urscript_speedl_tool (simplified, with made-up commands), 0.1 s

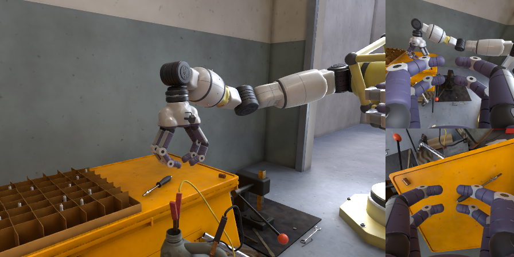R -38 318 960, 7 100 -5, -87 3 -50, 33, tips 29 -30 211, 29 29 210, -29 30 210, -29 -29 211. L 486 54 734, -56 7 83, 81 -18 56, 25, tips 29 25 211, 29 -26 211, -29 -26 211, -29 26 211. Camera 675, 0 18 98, 100 -1 0

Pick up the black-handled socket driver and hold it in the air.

right: speedl(in_tool([-0.007, 0.107, 0.001, 0.01, -0.04, 1.73]), a=5)
right: rq_move(213)
right: set_thumb([0.000, 0.000, 0.000])
right: set_index([0.000, 0.000, 0.000])
right: set_middle([0.000, 0.000, 0.000])
right: set_ring([0.000, 0.000, 0.000])
left: speedl(in_tool([0.000, 0.000, -0.001, 0.00, 0.00, 0.00]), a=5)
left: rq_move(223)
left: set_thumb([0.000, 0.000, 0.000])
left: set_index([0.000, 0.000, 0.000])
left: set_middle([0.000, 0.000, 0.000])
left: set_ring([0.000, 0.000, 0.000])
